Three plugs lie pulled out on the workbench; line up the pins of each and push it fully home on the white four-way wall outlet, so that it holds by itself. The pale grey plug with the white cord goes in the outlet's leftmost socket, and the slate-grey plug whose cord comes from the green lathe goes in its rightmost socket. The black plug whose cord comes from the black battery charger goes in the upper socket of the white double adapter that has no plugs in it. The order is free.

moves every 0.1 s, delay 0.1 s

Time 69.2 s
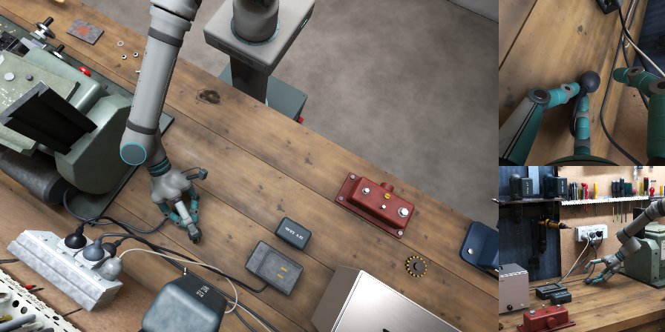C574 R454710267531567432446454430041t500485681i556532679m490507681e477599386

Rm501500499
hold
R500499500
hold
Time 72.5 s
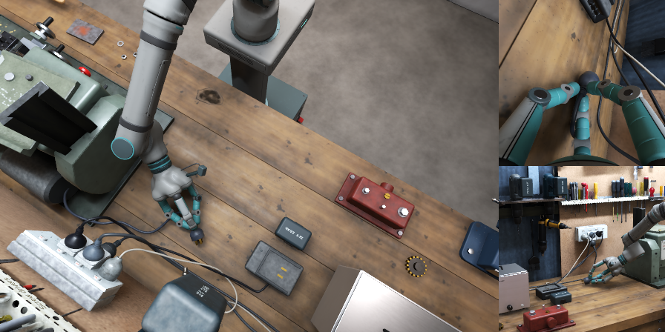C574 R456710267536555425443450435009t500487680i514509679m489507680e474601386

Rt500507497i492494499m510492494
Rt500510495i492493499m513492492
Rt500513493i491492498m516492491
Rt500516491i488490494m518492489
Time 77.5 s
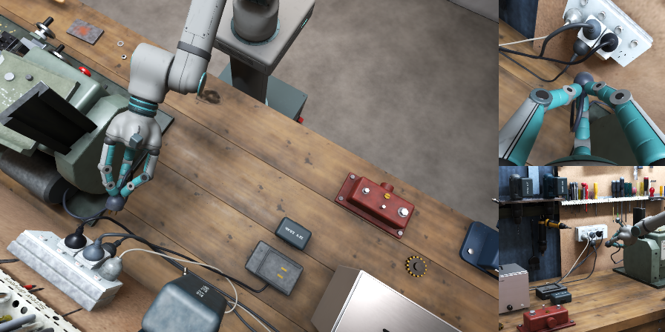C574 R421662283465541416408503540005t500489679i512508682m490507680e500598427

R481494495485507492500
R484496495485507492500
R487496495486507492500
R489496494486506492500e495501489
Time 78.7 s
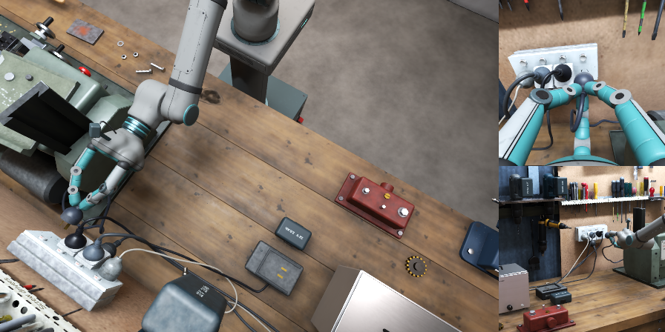C574 R406657273449503414431559542005t500489679i512508682m490507680e493605412

R495500492
R497500495
hold
hold
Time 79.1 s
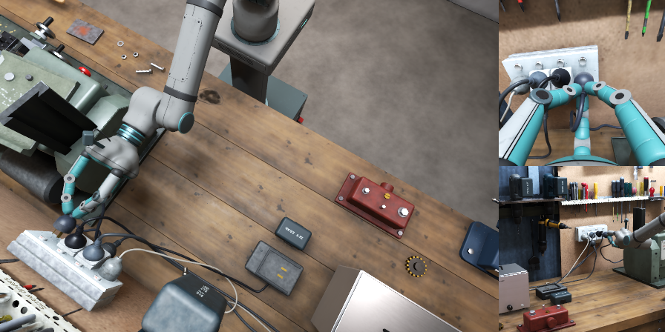C574 R404657270450503414431559542005t500489679i512508682m490507680e492606410

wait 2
R499503498498500500500
R498505495496501501500
R496505493497501501500
R495501492
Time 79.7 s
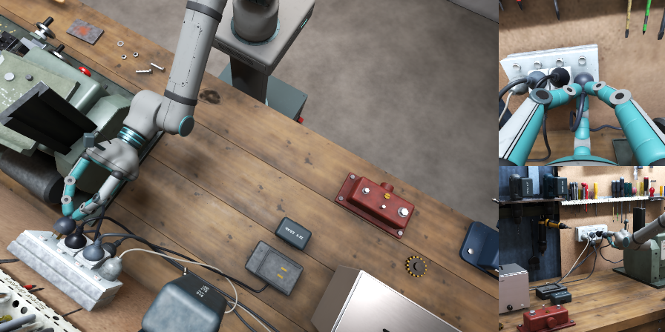C574 R403658269449499414431560540005t500489679i512508682m490507680e491608407

R495499493
R496500494
R497499495
R498500496
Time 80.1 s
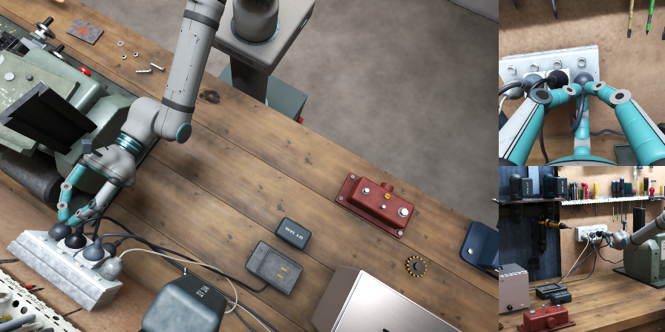C574 R401658266449499414431560540005t500489679i512508682m490507680e490609404

R498499496
R497500495t500501500i496496496m503496498
R497500494t500502499m504494496
R496500492t500503499m505492495
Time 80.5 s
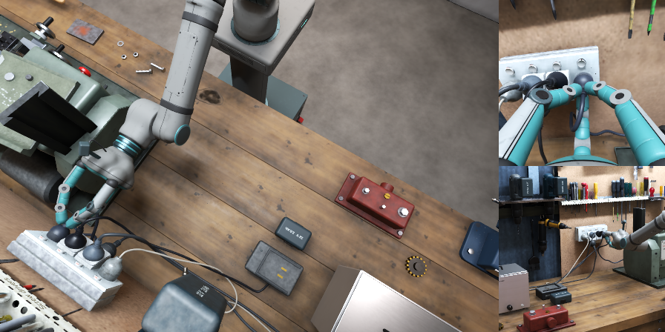C574 R401658265449499414431560540006t500489680i513508682m490507680e489609404

R496500491t500505498i492493494m507491494
R496499491t500508496i487491491m507491494
Rt500511495i483490490m508491495
hold
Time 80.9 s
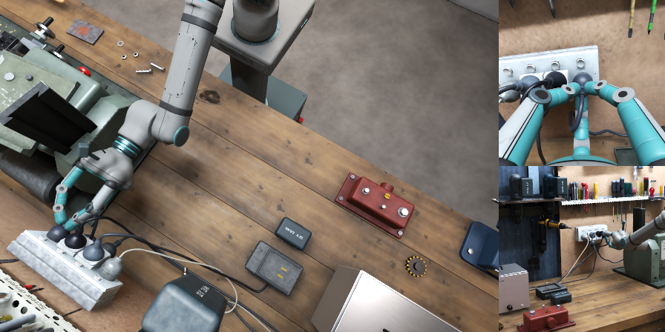C574 R400659265448498414431560540006t500487680i513507680m490505679e489610403

R497499491
Rt500504498i494498498m502500500
Rt500507497i490496498m503500501
Rt500509496i489496498m504500501
Rt500512494i489497498m506499499
Rt500514493i488496497m508497497
Rt500516491i485494494m510496494
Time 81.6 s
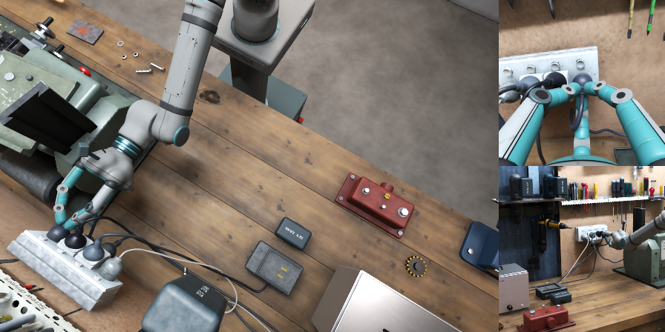C574 R400658265448498415431560541006t500488680i512507681m489507681e489610403

R497500493
R499500496
R500501499
R501501501
R501501502t500503499i496495496m504495496
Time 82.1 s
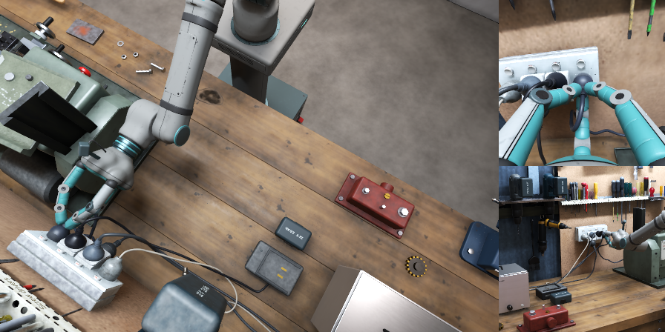C574 R400658265448498414431560540006t500489680i512508682m489508681e490609404

Rt500504498i498494496m506493494
Rt500505497i499493496m507491493
Rt500508495i496492494m510490491
R501501501500501500500t500494498i510502500m492502500
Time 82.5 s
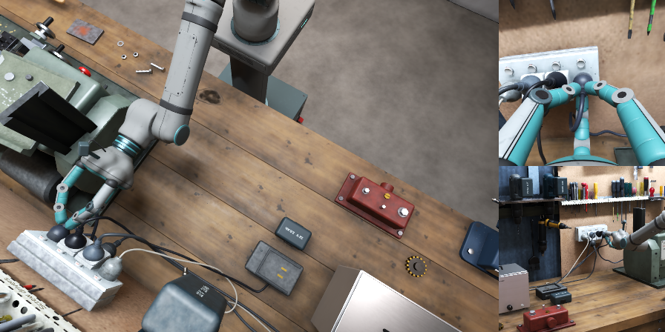C574 R400658265449499414431560540007t500488680i514507681m489506679e489609404

Rt500490498i510504500m490503500
Rt500490498i508506500m491504500
R501501501t500488500i507507501m491505500
Rt500496501i503505500m490506501
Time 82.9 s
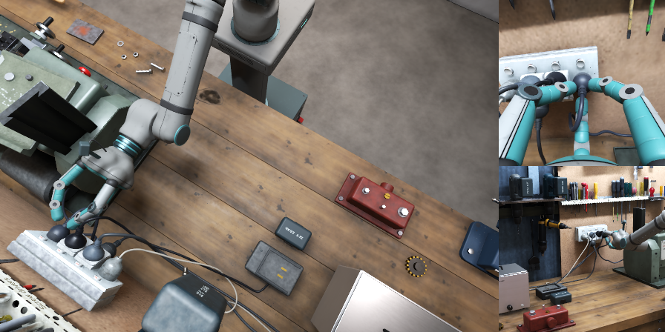C574 R400658265448498414431560541026t500477678i523511680m482510678e490609404

Rt500500501i502503499m493504500
Rt500504501m495502501
hold
hold
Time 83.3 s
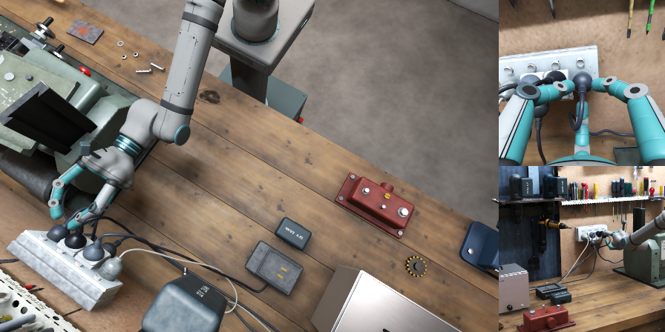C574 R401659265448498415431560541033t500478679i525514679m476515679e490609404

hold
hold
R508500513
R516500525
R520498528
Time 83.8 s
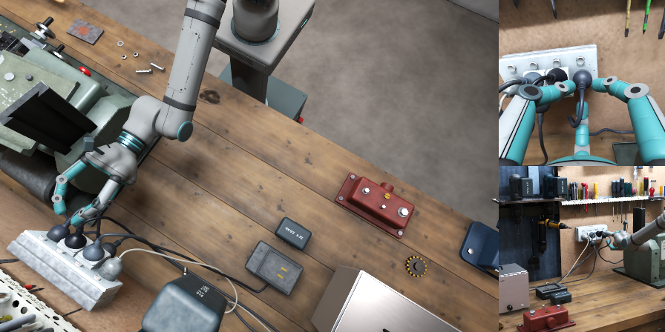C574 R404659271448498415431560541033t500478679i525514679m475515679e492607409

R521496528
R521493526
R522490524
R521484522
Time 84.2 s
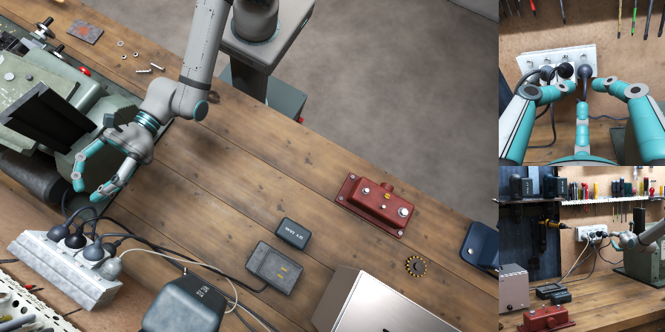C574 R414656283448498415431560541034t500478679i525514679m475515680e498602421

R519483519
R511489511
R504495503
hold
